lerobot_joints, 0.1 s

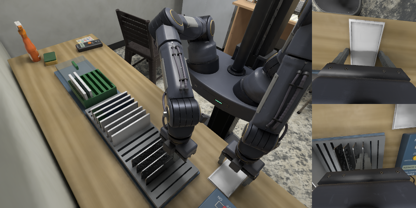R joints -22 75 32 53 -49 76 57, 532 137 882, 0 0 -100, 0 100 0, 3. L joints -14 39 -36 119 5 23 -20, 384 289 812, 0 0 -100, 1 100 0, 92. Torso joints 507. Base. Camera 777 316 1449, -45 -52 -73, -77 64 2
{"right_j1.pos": -21.9, "right_j2.pos": 75.1, "right_j3.pos": 32.2, "right_j4.pos": 53.5, "right_j5.pos": -49.1, "right_j6.pos": 75.9, "right_j7.pos": 56.7, "right_grip.pos": 2, "left_j1.pos": -13.8, "left_j2.pos": 38.7, "left_j3.pos": -36.1, "left_j4.pos": 118.6, "left_j5.pos": 5.3, "left_j6.pos": 23.0, "left_j7.pos": -20.0, "left_grip.pos": 84, "t1.pos": 507.2, "forward.pos": 0.0, "left.pos": 0.0, "turn_left.pos": 0.0}

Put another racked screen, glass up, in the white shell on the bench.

{"right_j1.pos": -22.4, "right_j2.pos": 73.9, "right_j3.pos": 32.4, "right_j4.pos": 53.1, "right_j5.pos": -48.5, "right_j6.pos": 77.3, "right_j7.pos": 56.4, "right_grip.pos": 0, "left_j1.pos": -15.3, "left_j2.pos": 36.7, "left_j3.pos": -37.2, "left_j4.pos": 119.2, "left_j5.pos": 4.7, "left_j6.pos": 24.1, "left_j7.pos": -19.6, "left_grip.pos": 81, "t1.pos": 507.3, "forward.pos": 0.0, "left.pos": -0.1, "turn_left.pos": 0.0}
